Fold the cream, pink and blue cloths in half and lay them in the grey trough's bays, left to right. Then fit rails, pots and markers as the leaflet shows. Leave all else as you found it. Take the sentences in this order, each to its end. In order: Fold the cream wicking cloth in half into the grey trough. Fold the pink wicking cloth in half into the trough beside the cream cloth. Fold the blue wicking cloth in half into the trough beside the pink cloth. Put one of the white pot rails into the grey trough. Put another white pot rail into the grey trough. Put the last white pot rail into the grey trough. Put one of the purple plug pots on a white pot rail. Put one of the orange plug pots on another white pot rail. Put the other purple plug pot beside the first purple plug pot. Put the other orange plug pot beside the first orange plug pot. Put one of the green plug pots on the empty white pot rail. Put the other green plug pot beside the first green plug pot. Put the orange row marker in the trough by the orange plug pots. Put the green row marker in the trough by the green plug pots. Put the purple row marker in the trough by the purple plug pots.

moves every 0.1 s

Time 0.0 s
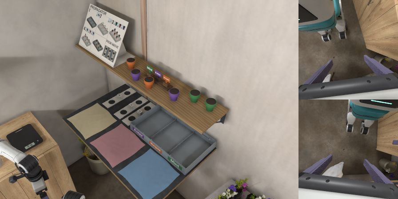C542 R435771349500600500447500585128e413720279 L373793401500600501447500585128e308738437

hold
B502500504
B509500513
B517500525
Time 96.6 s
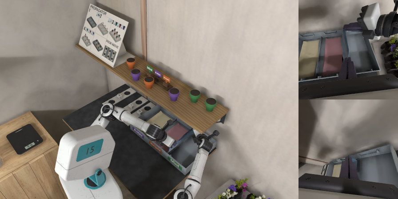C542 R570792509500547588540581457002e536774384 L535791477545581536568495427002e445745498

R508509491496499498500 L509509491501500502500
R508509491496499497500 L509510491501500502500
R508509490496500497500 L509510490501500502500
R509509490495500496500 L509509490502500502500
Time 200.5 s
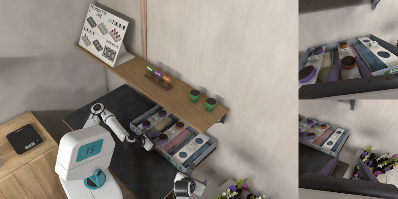C542 R557778415538571560584500446077e523762307 L522802499576542549554500416056e422769524

L500502500
hold
hold
L500502500500500500520
hold
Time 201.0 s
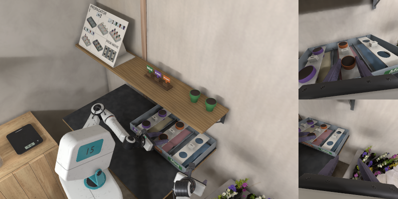C542 R557778415538571560584500446077e523762307 L522802499576542549554500416056e422770524

hold
hold
hold
hold
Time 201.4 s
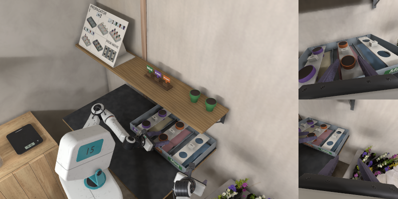C542 R557778415538571560584500446077e523762307 L522802499576542549554500416076e422770524

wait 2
L498497499
L496494497500500501500
L495491496
L494488496
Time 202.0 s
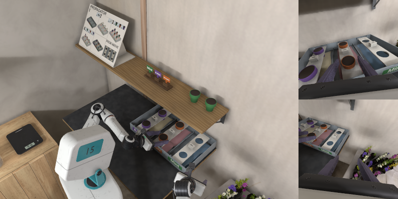C542 R557778415538571560584500446077e523762307 L521800498576543549554500416076e422768523

L493484497
L492480498500499500500
L489473500500498500500
L486467501500498500500e489481498
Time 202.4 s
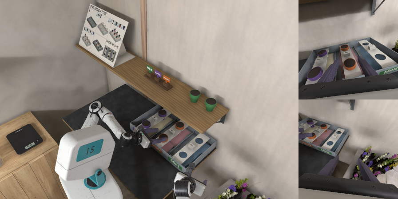C542 R557778415538571560584500446077e523762307 L517791497575543550555500417076e420764523

L484462503500497500500
L483460505500497500500
L482462507499497500500
L480463510500496500500
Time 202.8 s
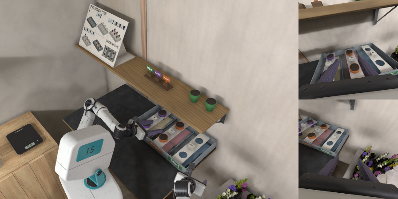C542 R557778415538571560584500446077e523762307 L509774499573543553559500419076e414756522

L476463514500495500500
L473463518500494500500e477487498
L472464521500494500500
L472465522500495500500
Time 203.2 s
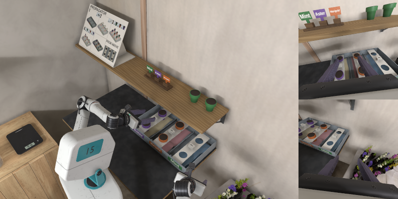C542 R557778415538571560584500446077e523762307 L497758507569543559565500424076e404751521

L475465521500496500500
L478466519500497500500
L483467516
L486468515
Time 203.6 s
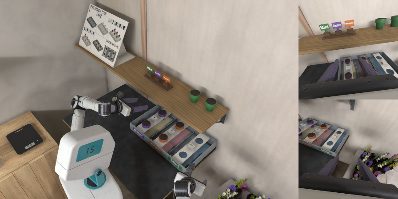C542 R557778415538571560584500446077e523762307 L488743515566543561568500427076e397750521

L488470514
L490471512
L491473509e495491495
L493476507
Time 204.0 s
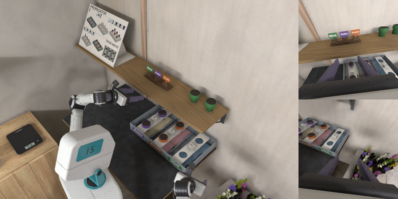C542 R557778415538571560584500446077e523762307 L483731520566543561568500427076e394747519

L496486505
L499496502
hold
hold
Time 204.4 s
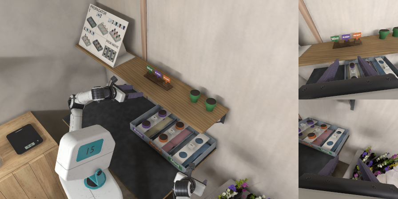C542 R557778415538571560584500446077e523762307 L482726521566543561568500427076e394745518

R500498500 L500498500
R500491500e500491500 L500491500e499491500
R500482500e500483499 L500482500e499482500
R500478500e500479500 L500478500e500478500
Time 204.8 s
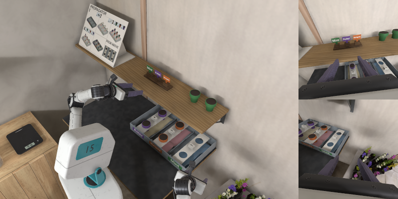C542 R557773415538571560584500446077e523758307 L482722521566543562568500427076e394741518

R500480500e500480500 L500480500e500480500
R500484500e500482499 L501484500e500482501
R500491500e500490499 L500492500
hold
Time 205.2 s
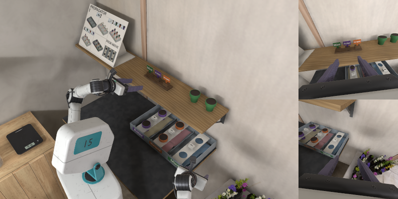C542 R557767415538571560584500446077e523751307 L482715521566543562568500427076e394734519

hold
R500499500
hold
R500499501501500500503
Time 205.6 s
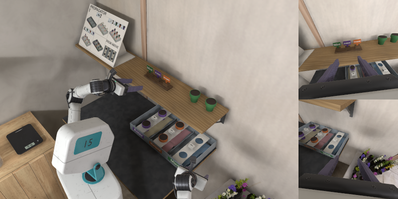C542 R557767415538571560584500446077e523751307 L482715521566543562568500427076e394734518

R497492507502500499500
R493482515504500497504
R491475522506501496500
R491473524506501496500
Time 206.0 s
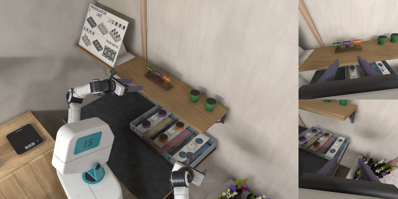C542 R554760421541566563584501446081e524748310 L482715521566543562568500427076e394734518

R491471525506500496500
R490470527506500496500e500479516
R489469528506500495500e498477517
R489467529507500495500
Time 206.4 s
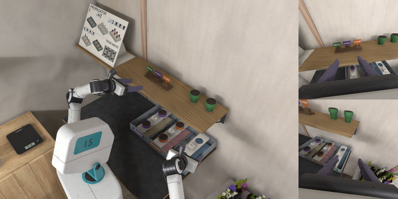C542 R550747432545557569584500445081e524738317 L482715521566543562568500427076e394734518

R488465530507500496500
R488463531507500496500
R488463532507500495500
R488465533506500496500
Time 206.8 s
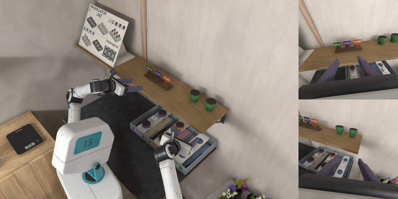C542 R544731446548547574584500445081e523729328 L482715521566543562568500427076e394734518

R490470534505500497500e493478528
R492476535e492480530
R496481538e493484535
R500485541501500499500e494487539
